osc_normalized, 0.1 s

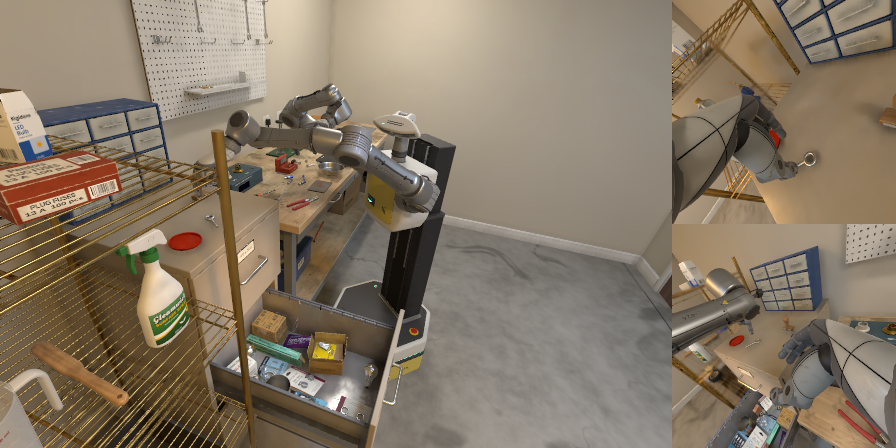R 458 -34 1209, 38 67 -64, 86 -50 -1, 49, tips 13 18 134, 25 83 136, 7 84 135, -11 84 131. L 820 70 1130, 9 8 -99, -96 -25 -10, 27, tips 14 -21 134, 17 -81 135, 7 -47 80, -11 -43 71. Camera 886 1086 1578, -40 -77 -49, -90 42 6

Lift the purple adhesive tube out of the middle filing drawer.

[0.000, 0.000, 0.000, 0.000, 0.000, 0.000, 0.05, 0.000, 0.000, 0.000, 0.000, 0.000, 0.000, 0.000, 0.000, 0.000, 0.000, 0.000, 0.000, 0.000, 0.000, 0.000, 0.000, 0.000, 0.000, 0.32, -0.005, 0.040, 0.003, 0.006, -0.047, 0.006, -0.003, -0.006, 0.066, 0.000, 0.010, 0.048]
